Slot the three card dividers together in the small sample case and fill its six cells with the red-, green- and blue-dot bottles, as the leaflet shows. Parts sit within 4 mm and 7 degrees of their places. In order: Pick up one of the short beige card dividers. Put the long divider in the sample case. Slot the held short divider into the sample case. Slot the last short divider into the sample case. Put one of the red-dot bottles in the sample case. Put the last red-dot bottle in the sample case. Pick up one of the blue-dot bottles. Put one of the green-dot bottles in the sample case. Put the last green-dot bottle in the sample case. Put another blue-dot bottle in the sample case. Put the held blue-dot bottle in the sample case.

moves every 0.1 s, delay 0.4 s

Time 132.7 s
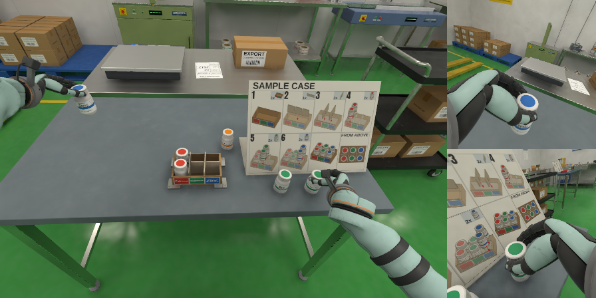C544 R576623354466561571590500543039t512513604i518564605m504565605e608607250 L406576383559555560571500430033t512486605i517441605m503440605e400576270 E482536

Rt502523495i500488497m500494498
Rm500493498
Rt502522495i499486497m500492498
hold
R500496499
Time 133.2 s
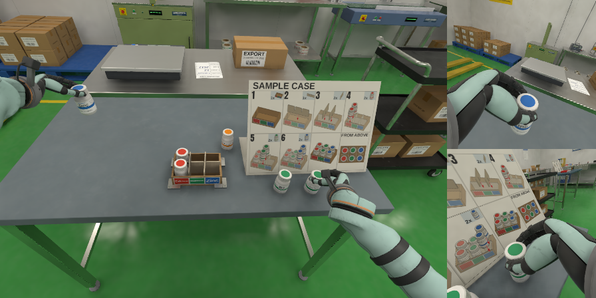C544 R576623354466561571590500543035t513515604i518561605m504562605e608607250 L406576383559555560571500430033t512486605i517441605m503440605e400576270 E482536

R500488499
R499478500
R494468501501498500500e504495513
R489460502501496500500e503494519
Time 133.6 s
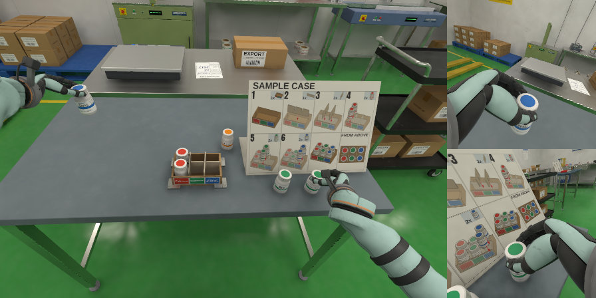C544 R576623354466561571590500543033t513516604i518561605m503562605e608607250 L406576383559555560571500430033t512486605i517441605m503440605e400576270 E482536

R481457505500495500500e496497528
R473457508500495500500e489500537
R467461509500496500500e482502542
R462465510500496500500e476503544
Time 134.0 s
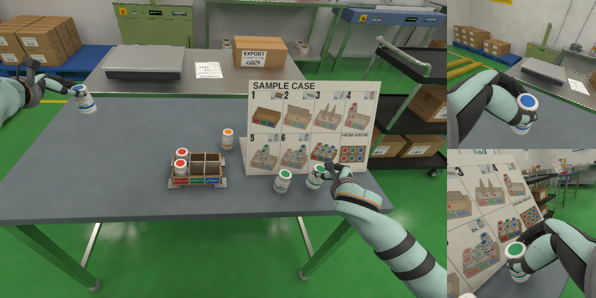C544 R575614355465561571590500544033t513516605i517561605m503562605e609606252 L406576383559555560571500430033t512486605i517441605m503440605e400576270 E482536

R459470511500495500500e471502544
R458473511500495500500t501522494e467501543
R456477511500495500500e464500540
R454481512501495500500e462497536
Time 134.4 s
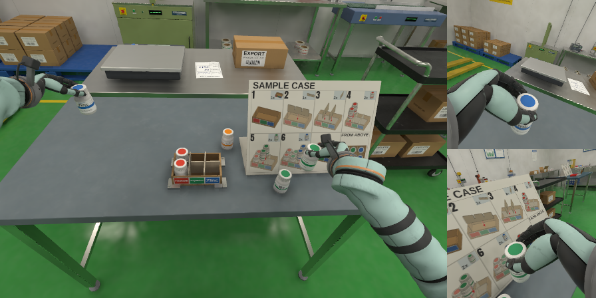C544 R566599357460561569587500550033t513516605i517561605m503562605e605605267 L406576383559555560571500430033t512486605i517441605m503440605e400576270 E482536

R453485513501495500500e463495532
R452489513500495501500e465493528
R452494513500495501500e467492524
R452499513501495500500e470491520
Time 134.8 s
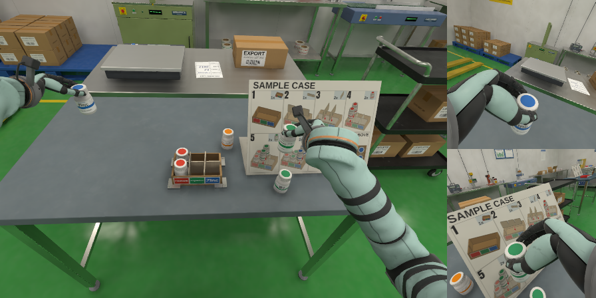C544 R545586363456562565583500556033t513516604i517561605m503562605e591606285 L406575383559555560571500430033t512486605i517441605m503440605e400576270 E482536

R452504512501495500500e473491517
R454508512500495501500e475491515
R455513512500495501500e477491512
R457519512500495501500e480492509
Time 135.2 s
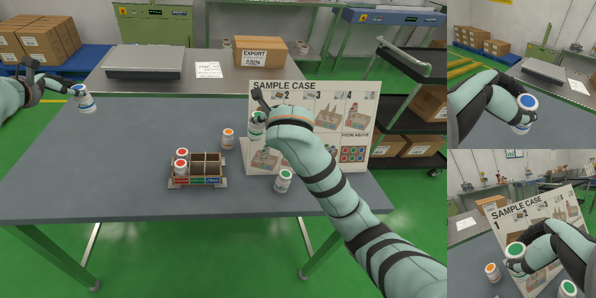C544 R527582369452561562579500561033t512516604i517561605m503562605e575604298 L406576383559555560571500430033t512486605i517441605m503440605e400576270 E482536

R461525511500495501500e483494507
R466531510501495501500e486496505
R474535508501496500500e491499501
R482535505500496500500e496500499
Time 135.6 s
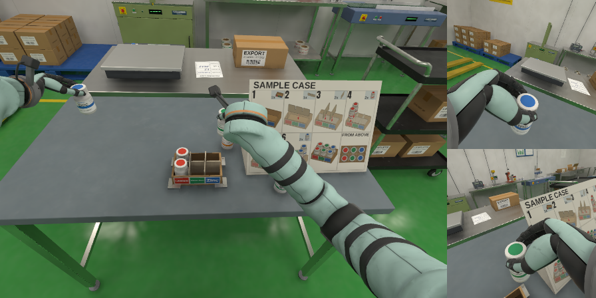C544 R503586376447562558574500567033t512516604i517561605m503562605e564600304 L407575383559555560571500430033t512486605i517441605m503440605e400576269 E482536

R491529502500496501500e500502498
R498521500e502503498
R501511499
R501503499
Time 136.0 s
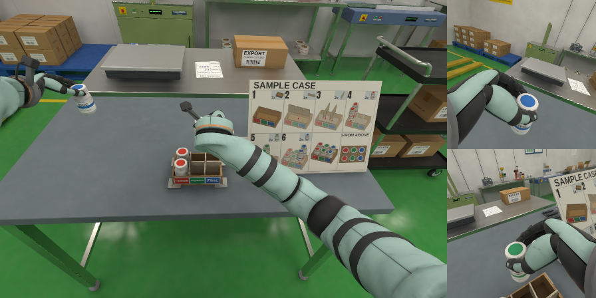C544 R487599381444561555570499572033t512516604i517561605m503562605e557598306 L407575383559555560571500430033t512486605i517441605m503440605e400576269 E482536

hold
hold
Rt500521494
hold
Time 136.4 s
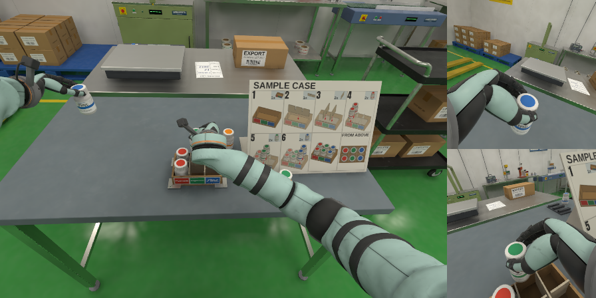C544 R484608382441561553567500574033t512516604i517561605m503562605e557599305 L407576383559555560571500430033t512486605i517441605m503440605e400577269 E482536

R502498499
hold
hold
hold
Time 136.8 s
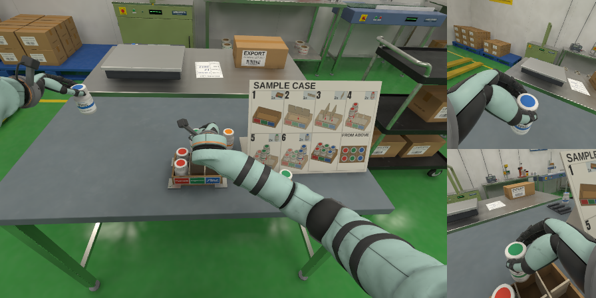C544 R484609382441561553567500574033t512516604i517561605m503562605e558599305 L407576383559554560571500430033t512486605i517441605m503440605e400576269 E482536

R502499494499500500500
R503500489
R502500487499499501500t503522495e500509492
R501499486e497512488
R502498486500500500500
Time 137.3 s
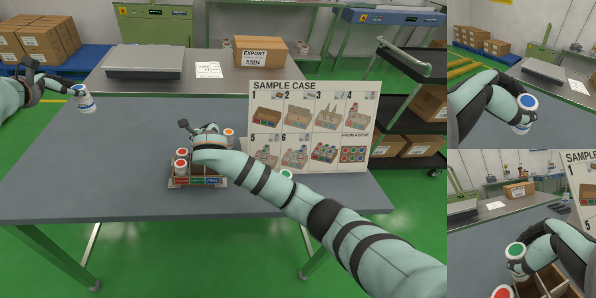C544 R484609382441561553567500574033t511516604i517561605m503562605e558600305 L407576383559554560571500430033t512486605i517441605m503440605e400576269 E482536

R501499487
R501501491
R501503496
R501506498
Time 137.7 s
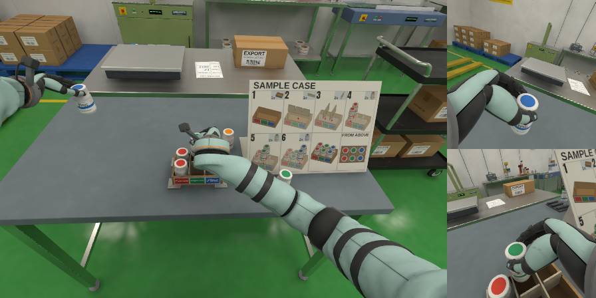C544 R485609377440561552566502575033t511516604i517561605m503562605e558604301 L406576383559554560571500430033t512486605i517441605m503440605e400576269 E482536

R500509499
R500513499
R501515499
R501514500
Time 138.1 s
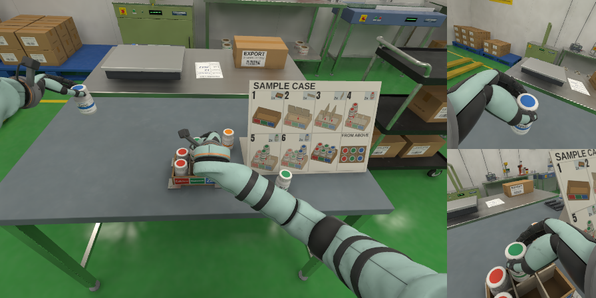C544 R485611373440561552567501575033t512516604i517561605m503562605e558606299 L406576383559554560571500430033t512486605i517441605m503440605e400576270 E482536

R501512500e496506494
R501509499e495507493
R500505499e497503497
Re499499501
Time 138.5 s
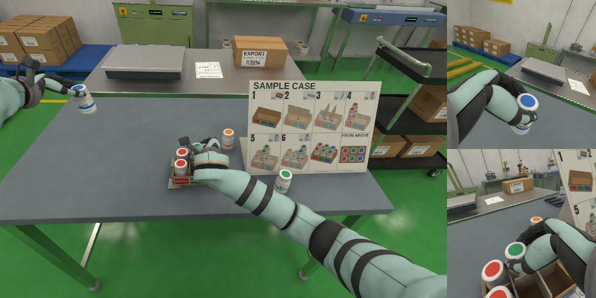C544 R485616373441561552567501575033t512516604i517561605m503562605e559608297 L407576383559554560571500430033t512486605i517441605m503440605e400576270 E482536

R501499499
hold
Lt503477494i500512497m501510496
Rt502517496i500489497m500494499
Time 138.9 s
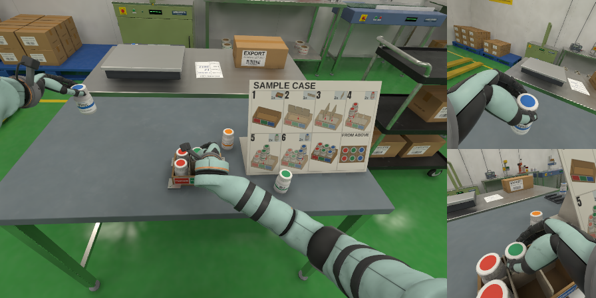C544 R485621373440561552566501575033t512516604i517561605m503562605e558610295 L407576383559555560571500430033t512486605i517441605m503440605e400576270 E482536

Rt501506499i500496499m500498500
Rt500499500i500501500m500501500
Rt500499500i500501500m500501500
Rt500499500i500502500m500502500
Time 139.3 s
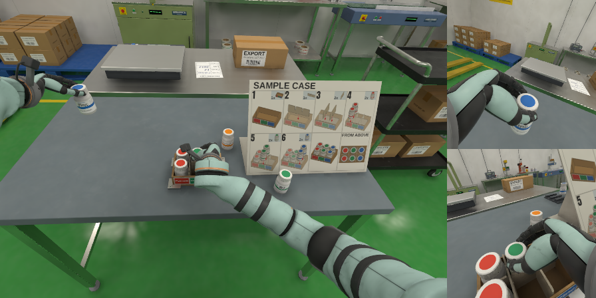C544 R485622373440561552567501575033t512516604i517561605m503562605e558610295 L406576383559554560571500430033t512486605i517441605m503440605e400576270 E482536

Rt500498500i500502500m500502500
Rt500495500i500505500m500505500
Rt501496500m500504500
R501497499t501498500m500502500 Lt500477495i500512497
R503490497
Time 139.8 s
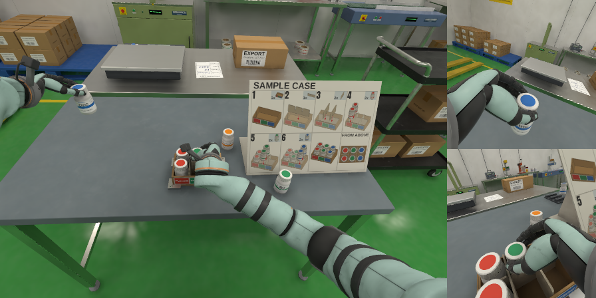C544 R485622373440561552567501575037t512514604i517563605m503564605e558609295 L407576383559554560571500430033t513486604i518440605m503440605e400576270 E482536

R505482495t500498500i500503500m500502500
R511477492t500495500i500506500m500506500
R519475490
R531476486500501500500e522503494
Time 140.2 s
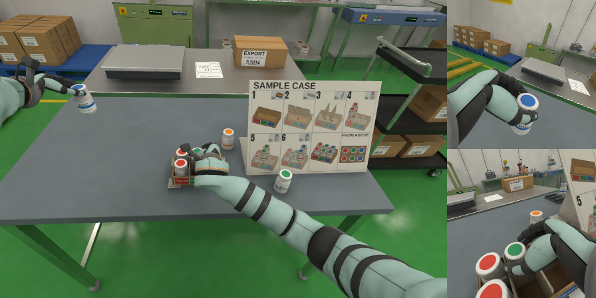C544 R485621373440561552567501575045t512510605i518568605m503568605e558609295 L407576383559554560571500430033t513486605i518441605m503440605e400576270 E482536

R542480483e532503489
R548485481501501500500e537504484
R550488481e540502481
R550492481e542499479
